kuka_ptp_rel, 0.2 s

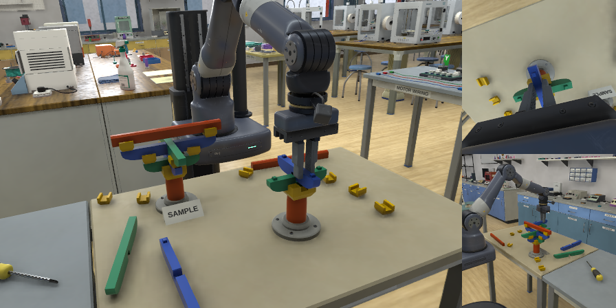R joints 1 47 62 0 71 -1, 616 -9 144, 0 0 -100, 0 -100 0, 15. Torso joints 482. Base. Camera 1136 -363 435, -86 34 -38, 38 92 -4

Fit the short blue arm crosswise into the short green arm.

PTP_REL {A1 0.00, A2 0.03, A3 0.03, A4 0.00, A5 -0.06, A6 0.25}
GRIP(26.0)
